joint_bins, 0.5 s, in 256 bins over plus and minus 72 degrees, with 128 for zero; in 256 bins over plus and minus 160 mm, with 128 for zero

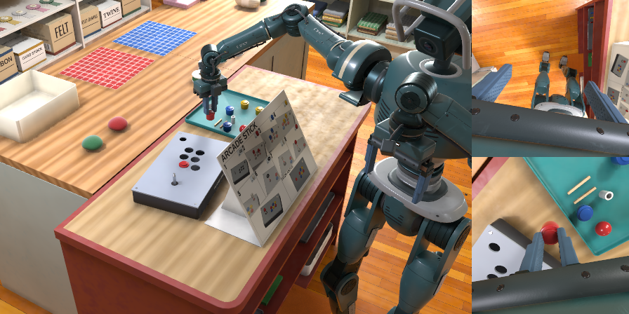R joints 61 106 -89 79 -76 65 -117, 219 -691 116, 0 -1 -100, -100 6 0, 22. L joints 111 38 -75 102 -66 113 -108, 389 149 426, 0 0 -100, 0 -100 0, 110. Torso joints 497. Base. Camera 1182 581 1114, -52 -61 -60, -77 64 2

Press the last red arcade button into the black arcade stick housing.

136 115 135 147 110 138 165 28 127 128 128 129 128 127 128 255 131 128 128 128
